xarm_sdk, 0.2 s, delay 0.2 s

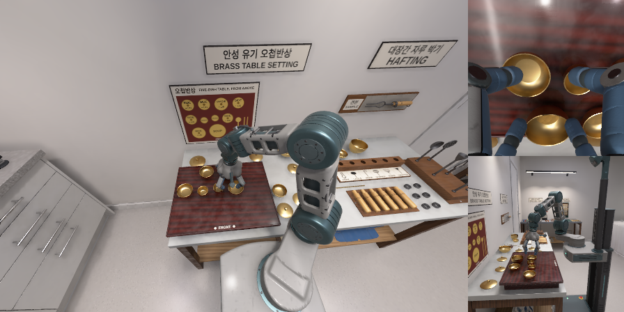R 459 136 156, 12 3 -99, 69 72 10, 81, tips 0 -51 158, 50 0 158, 0 50 157, -50 0 157. Base. Camera 20 156 782, 69 -6 -72, -9 -100 0
arm.set_servo_cartesian([459.3, 136.0, 156.3, 174.4, 3.7, 135.7])
arm.set_gripper_position(431)
arm.move_thumb(0.0, -50.8, 157.8)
arm.move_index(49.7, 0.0, 157.6)
arm.move_middle(0.0, 49.5, 157.4)
arm.move_ring(-50.0, 0.0, 157.5)
base.move(0.0, 0.0, 0.0)

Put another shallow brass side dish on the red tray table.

arm.set_servo_cartesian([457.6, 32.7, 153.8, 174.5, -0.1, 135.7])
arm.set_gripper_position(461)
arm.move_thumb(0.0, -52.6, 157.7)
arm.move_index(52.5, 0.0, 157.5)
arm.move_middle(0.0, 52.3, 157.3)
arm.move_ring(-52.8, 0.0, 157.4)
base.move(0.1, 0.0, 0.0)
